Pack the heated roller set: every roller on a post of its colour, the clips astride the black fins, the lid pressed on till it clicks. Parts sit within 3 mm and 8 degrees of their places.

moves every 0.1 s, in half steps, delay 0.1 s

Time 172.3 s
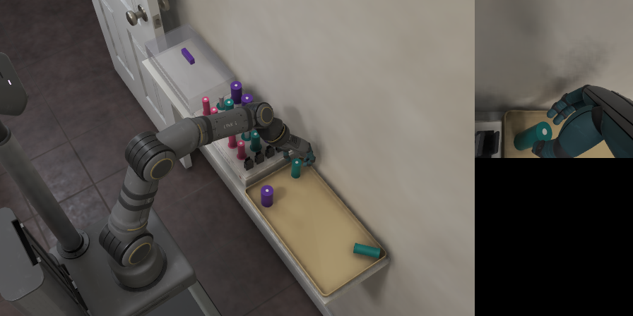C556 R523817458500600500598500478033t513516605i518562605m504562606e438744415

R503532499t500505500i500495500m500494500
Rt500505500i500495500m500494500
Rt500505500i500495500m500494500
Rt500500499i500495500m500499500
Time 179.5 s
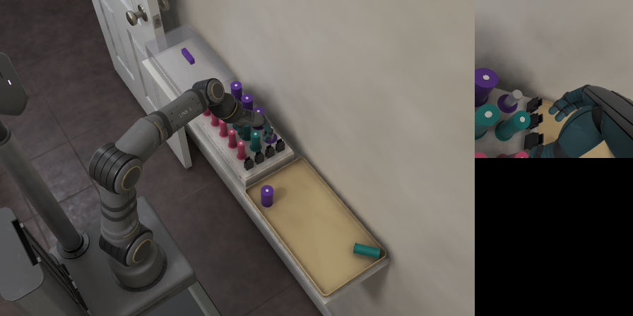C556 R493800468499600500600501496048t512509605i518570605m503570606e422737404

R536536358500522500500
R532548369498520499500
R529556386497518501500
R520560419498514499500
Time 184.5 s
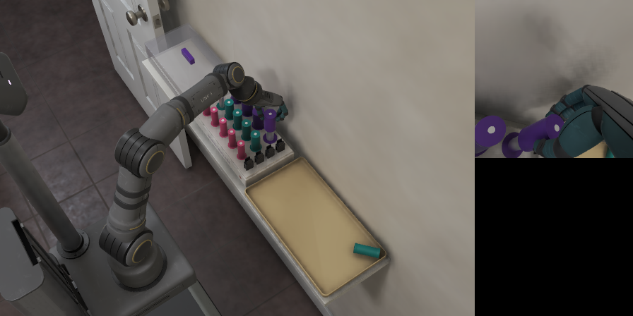C556 R505800483500600499600500505027t513517604i518557605m503556605e433743417

R500512500
R501514498t502515497
R501514498
R501516498
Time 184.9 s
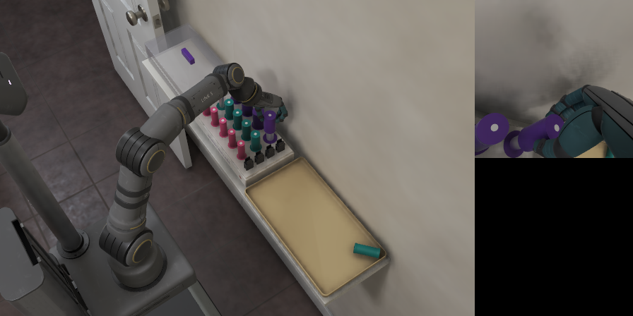C556 R505802483500600498600500505027t513517604i518557605m503556605e433743418

R501516498
R501516498t500510498i499494499m500496499
R501516498
R501516498
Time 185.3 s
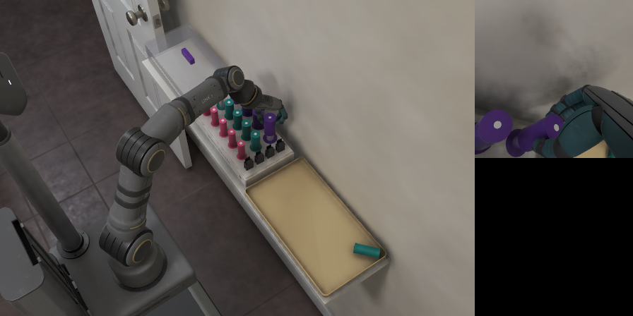C556 R505804483500600498600500505027t514517605i518557605m503557605e433743418

R501516498m500495498
R501514498
R503514499
R502516501
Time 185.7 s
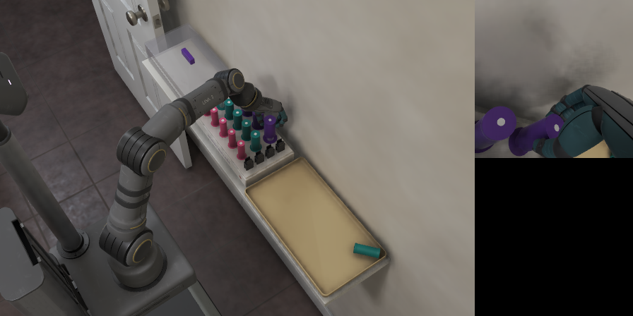C556 R505807483500600498600500505027t514517605i518557605m503556605e433743418

R501516498
R501516498
R501516498
R501516498
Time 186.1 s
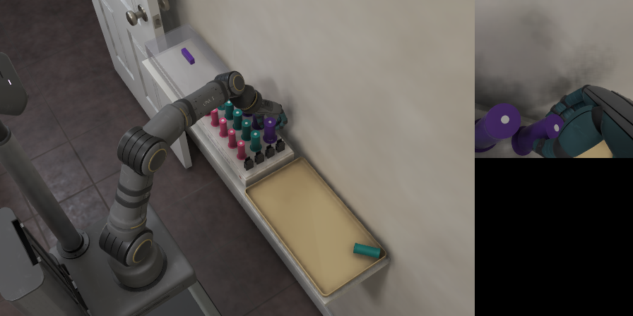C556 R505809483500600498600500505027t514517605i518557605m503556605e433744419

R500516500
R501514498
hold
hold
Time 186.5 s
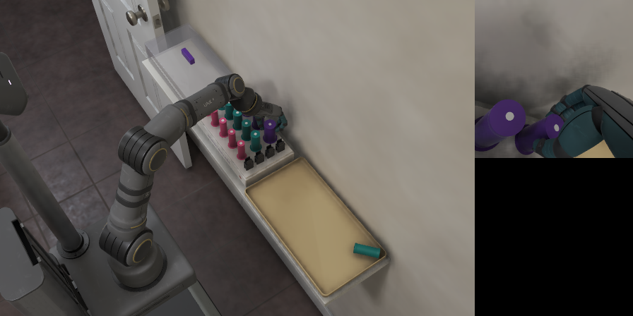C556 R505812483500600498600500505027t514517605i518557605m503556605e434744419

hold
hold
Rt499510498
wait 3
Rt499507499i500496499m501497499
R499498497t500502500i500499500m500499500
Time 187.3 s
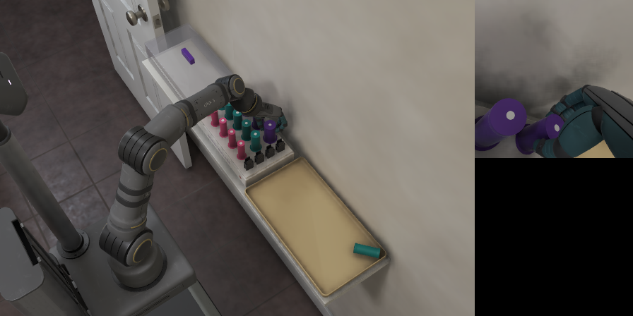C556 R505812483500600498600500505027t513517604i518557605m503556605e434744420

Rt500499500i500501500m500501500
R496492498t500499500i500501500m500501500
R496466498t500498500i500502500m500502500
R501438494t500497500i500502500m500502500
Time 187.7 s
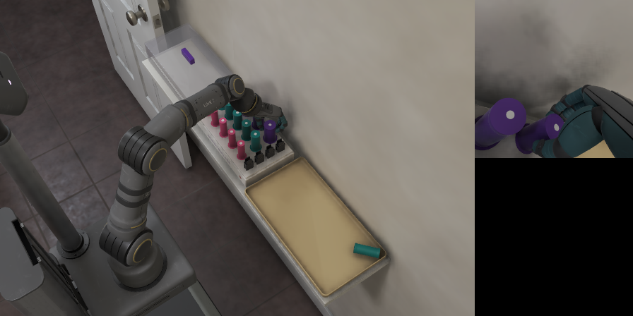C556 R505812483500600498600500505030t513516605i518559606m503558606e434744419

R516416470t500494500i500507500m500508500
R536412442t500496500i500508499m500508499
R555424411t500499500i500505500
R569440391m501502500
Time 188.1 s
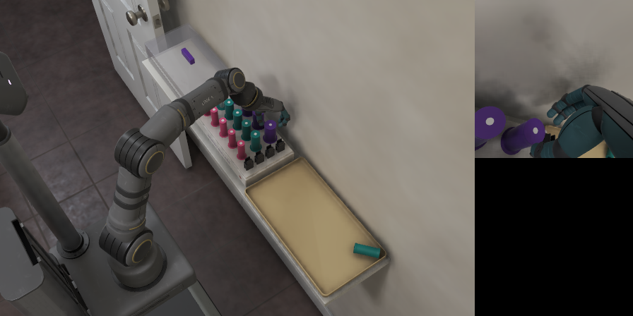C556 R507802480500600498600500505041t513511605i518565606m503565606e432742416

R577458379498496499500
R579472374497492496500i500499500
R575482378493480492500t499500500
R569490386490468489500
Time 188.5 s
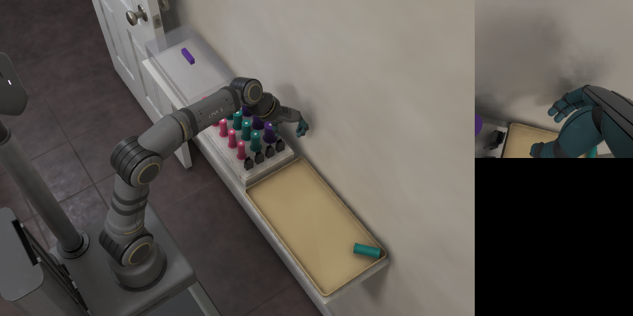C556 R518794463501600498600499506042t513512605i518567606m504567606e432740409

R564496395486458487500
R561500398485454484500
R561504398483452483500
R560508400483452483500
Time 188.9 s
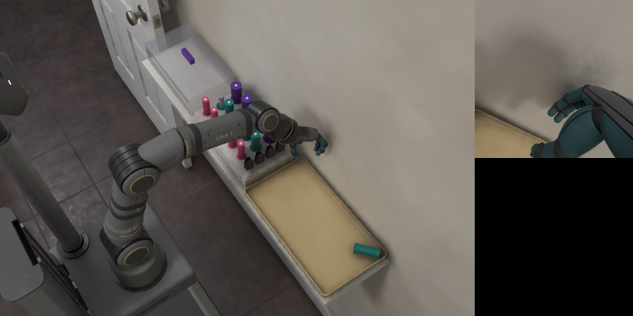C556 R527793448506600493597495522042t513512605i518566606m504567606e431739403

R560512400483452483500
R562516401483450483500
R560522400483450483500
R560526400483450483500
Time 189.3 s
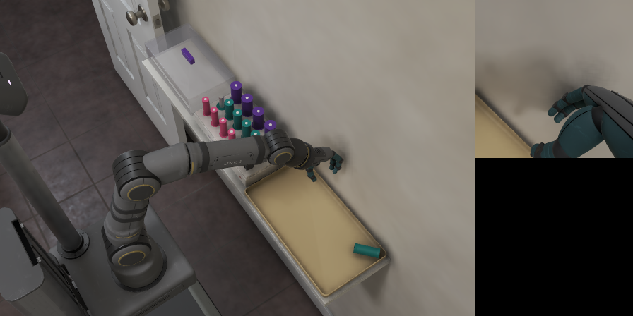C556 R536794433517598488588490546042t513512605i518566606m504567606e433739400

R558532404483450483500
R558538405485450484500
R556546409485450484500
R552556412486450482500
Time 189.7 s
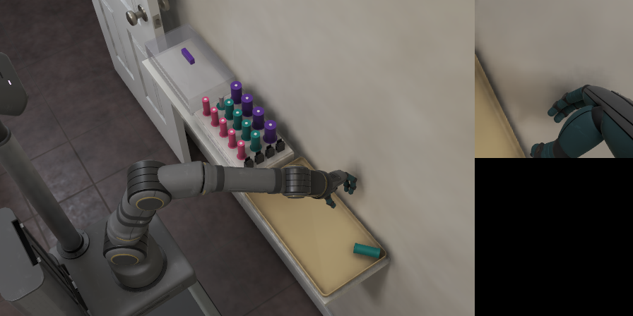C556 R547799416530594486570489571042t513512605i518566606m504567606e441741394

R549566419484450482500
R543578427484450482500
R533586443485454484500
R522588457487458485500
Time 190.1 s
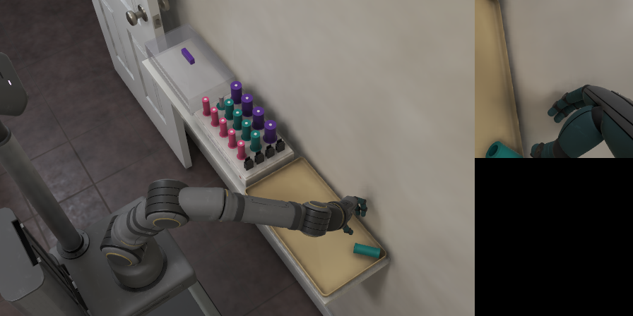C556 R554807405539591488551490585042t512512605i518566606m504567606e450747386

R515578474490466489500
R507564486493476492500
R503544495495486496500
hold
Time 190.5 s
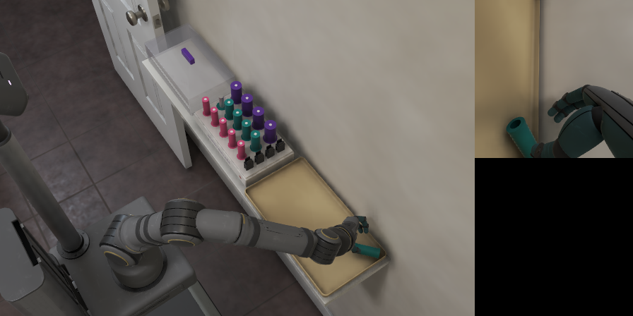C556 R558821398549587492529493595042t512512605i518566606m504567606e457753379

hold
hold
hold
hold
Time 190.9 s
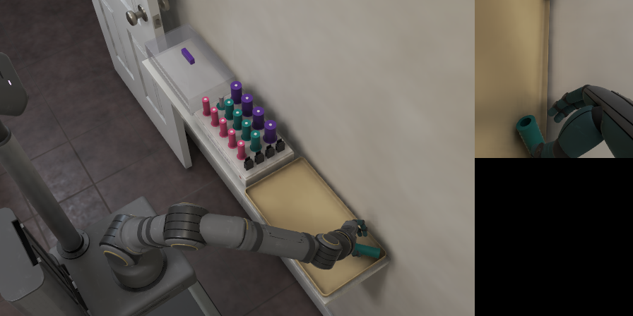C556 R558824398550586492527493596042t512512605i518566606m504567606e458755378

hold
hold
R499498502
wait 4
R502518501t500505500i500495500m500494500
R501534503500498500500
R499544502t500505500i500494500m500494500
R499542502t500505500i500494500m500494500
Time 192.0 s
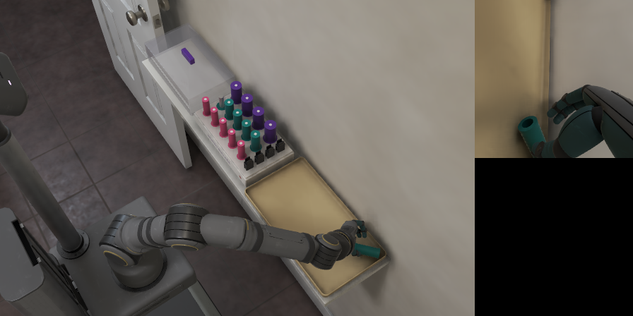C556 R558826398550586492526493596035t513515605i518563606m504563606e459755378

R500530500t500505500i500494500m500494500
Rt500505500i500494500m500494500
Rt500505500i500494500m500494500
Rt500501499i500498499m500499499
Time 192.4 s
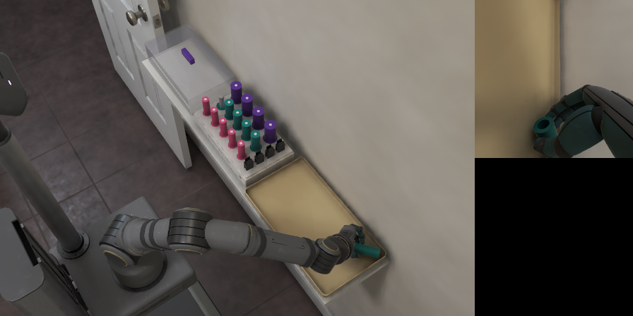C556 R558831398550586493526493596024t513520605i518556606m504556606e460757377

Rt501506498i500496498m500498498
Rt501512497i499493498m500497498
R500502500t502515497i499492498m500495499
hold
Ri500491498
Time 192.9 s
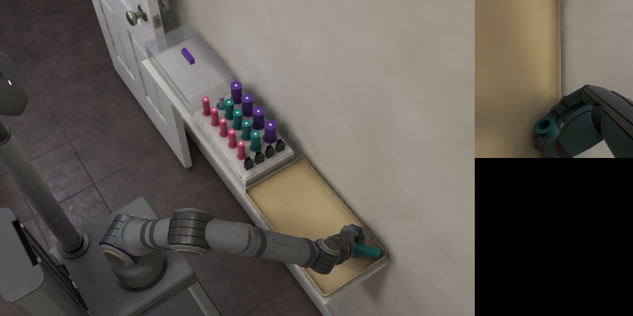C556 R558831398550586493526493596021t512521604i518555605m504555605e460757376

Rm500495498
R499498502
R495482506498504504500
R484466515494510508500
R463460536491520515500
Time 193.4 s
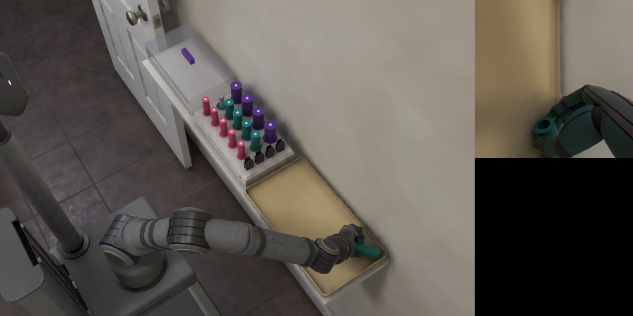C556 R558830398549587492527494596021t513521605i518555606m503555605e460757377

R440466553486530520500
R420478573487540518500
R405488581490546513500
R398496585496550503500
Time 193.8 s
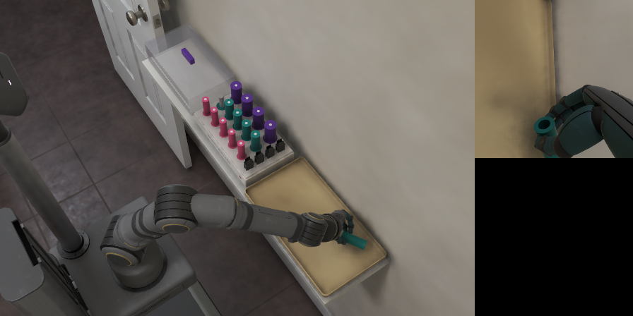C556 R549826406539590479541503591021t513521605i518555606m503554605e453749386

R397504582502548492500
R405512575506544483500
R418518563508538479500
R441528545507528481500
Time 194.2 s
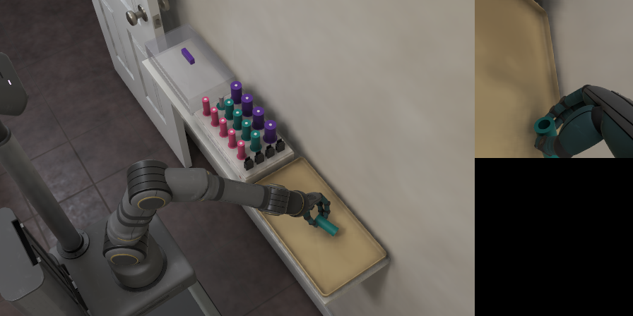C556 R533826418536588470563501578021t513521605i518555606m503554605e440741395

R463534527504518486500
R482530514
R493518506501504498500
Rt500513496i499491497m500496499
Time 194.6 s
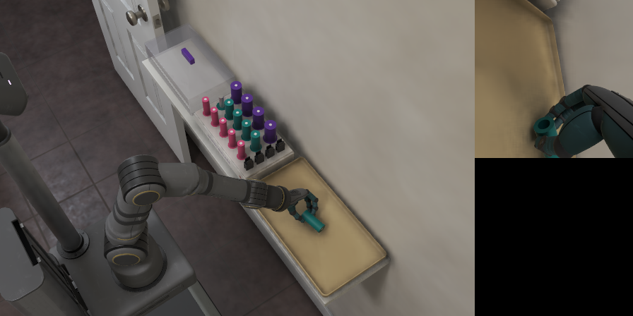C556 R527831423539586469570494571021t513521605i518555606m503554605e436739397

hold
hold
hold
R501502498500500500500t501510498i500493498m500497499
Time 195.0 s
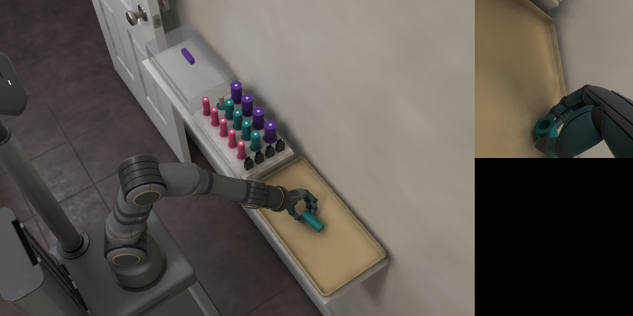C556 R527831423539587469570494571021t512521604i518555605m503555605e436739398

Rt501503500i500498500m500499500
Rt500499500i500501500m500501500
Rt500499500i500501500
Rt500498500i500502500m500502500
Rt500498500i500502500m500503500
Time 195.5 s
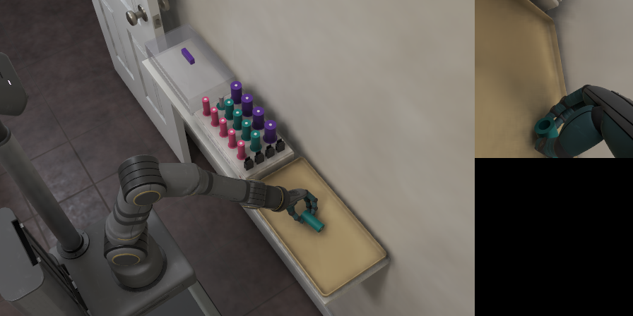C556 R527831423539586469570494571024t512519604i518556606m503556605e436739397

Rt500495500i500507500m500507500
Rt501492500i500510500m500510500
Rt501495500m500508500
hold
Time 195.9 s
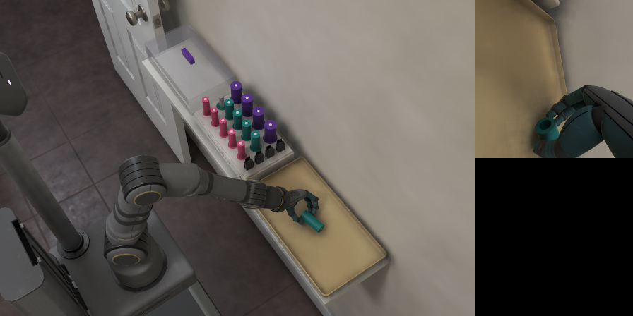C556 R527831423539587469570494571035t512515604i518562606m503562605e436740397

hold
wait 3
R499500497
Ri500499500
R499496497
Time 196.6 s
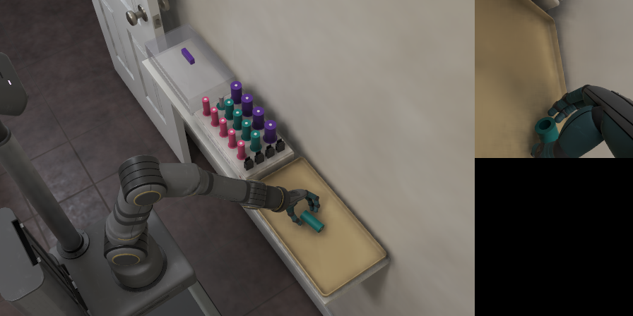C556 R527831423539586469570494571042t512512604i518567606m503567605e436739397

R500490500
R500482500
R500470500502500501500
R503456499503500504500
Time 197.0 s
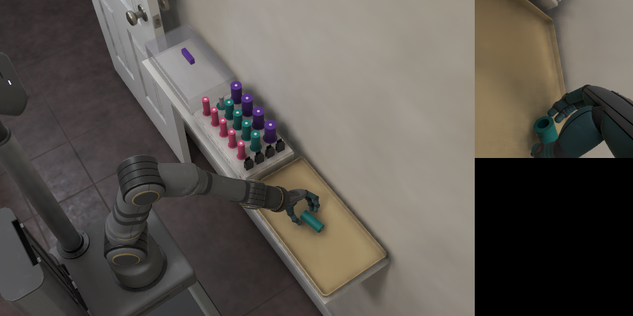C556 R527830422539587469570494571042t512512604i518566606m503567605e435739397

R504454495511500510500
R510460493522498519500
R512474488531496528500
R516482485538496533500
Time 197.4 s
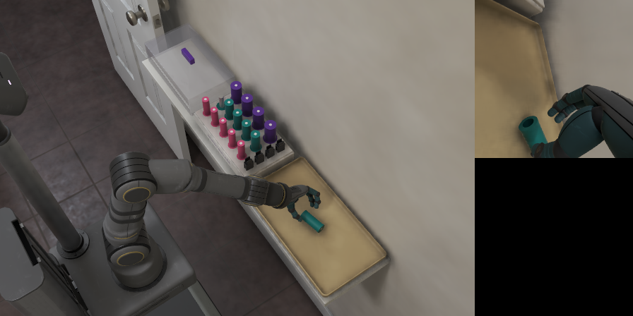C556 R527825422537588471570494571042t512512604i518566606m503567605e431738398

R518488484539494534500
R519488483541494535500
R519492483541494535500
R520492481541494535500
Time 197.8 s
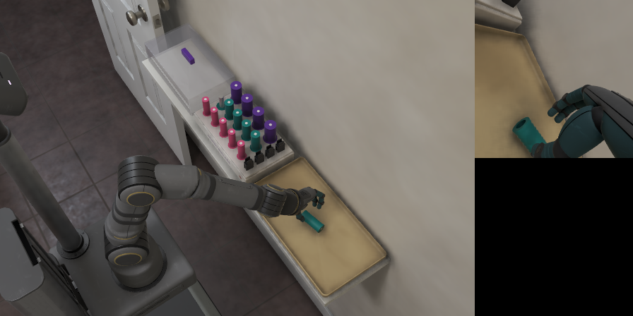C556 R528822421521597489570492571042t512512604i518566606m503567605e436739397

R518494480541496535500
R518496480541496535500
R517498482541494535500
R519498483541494535500
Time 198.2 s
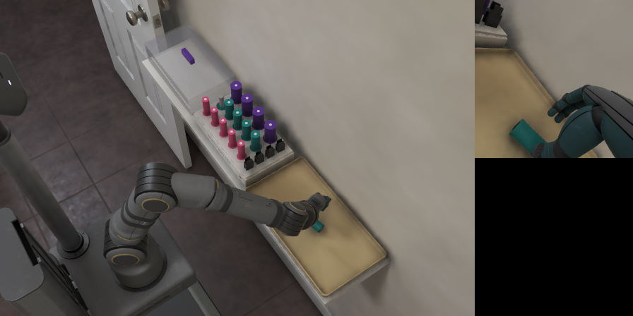C556 R531821418501599513570490571042t512512604i518566606m503567605e445743394

R519500483539494534500
R517500482539496534500
R517502482539496534500
R517504482540494537500
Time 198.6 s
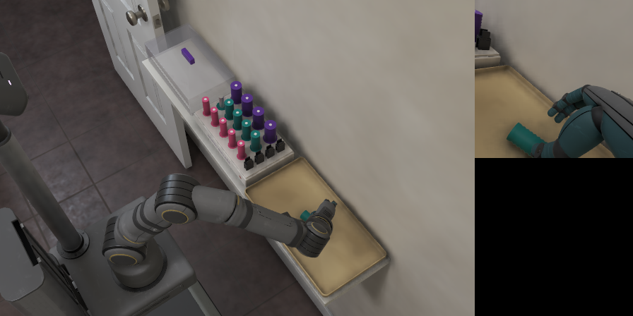C556 R533821417482593533570488571042t512512604i518566606m503567605e455750391

R517504482539494534500
R517506483538494533500
R513510486530496525500
R509518491522498519500
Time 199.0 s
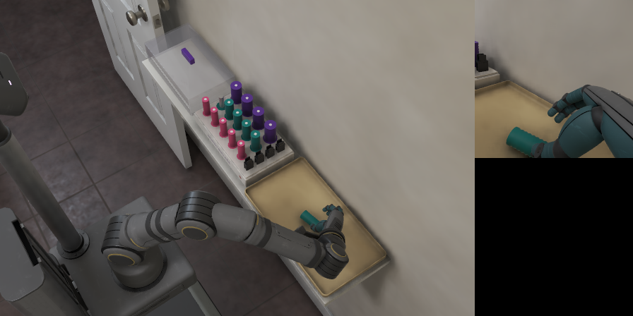C556 R535821415467581549570487570042t512512604i518566606m503567605e465759386

R504518495515500511500
R503514499
hold
hold
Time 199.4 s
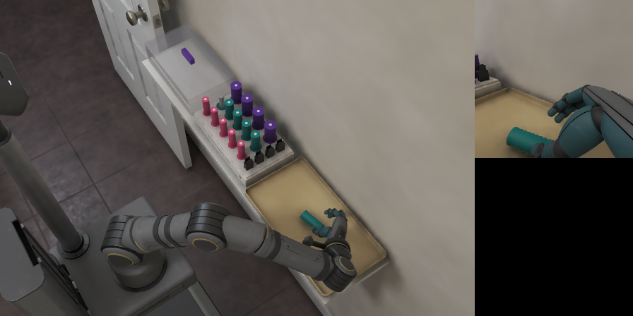C556 R536823414458571557570485569042t512512604i518566606m503567605e469766383

hold
R500502500t500501500i500498500m501499500
R496516503t500505500i500494500m501495500
R491534505497500501500m500495500
R490544507t500505500i500493499m500495500
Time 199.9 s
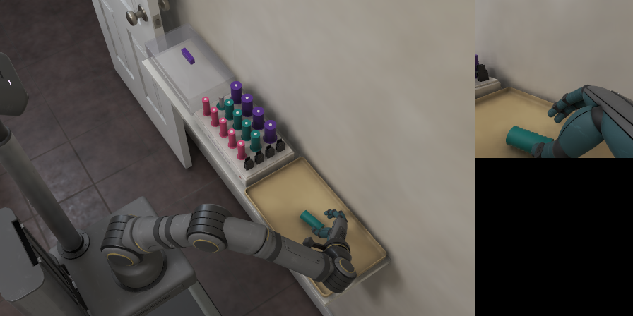C556 R536824414458570558571485569039t512513604i518564606m504566605e469766383

R490542507t500504500i500493500m500495500
R493530506t500504500i500494500m500495500
Rt500504500i500495500m500495500
Rt500504500i500493500m500495500
